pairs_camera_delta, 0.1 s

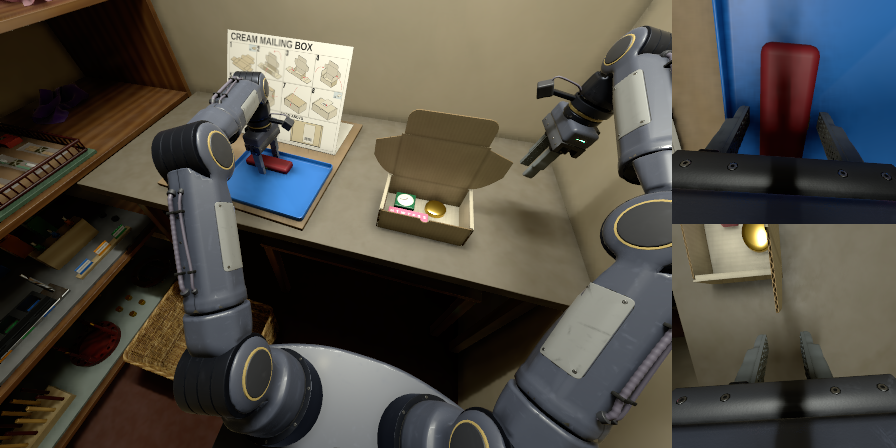R 432 -130 578, -18 57 80, 29 -75 59, 34. L -207 -192 802, -1 61 79, -37 73 -57, 72. Base. Head 16 52. Camera 546, 0 -61 -79

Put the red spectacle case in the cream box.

R: position x=+0 y=+0 z=+0 | L: rotation rx=+0.1 ry=+0.0 rz=+0.0 grip=-4
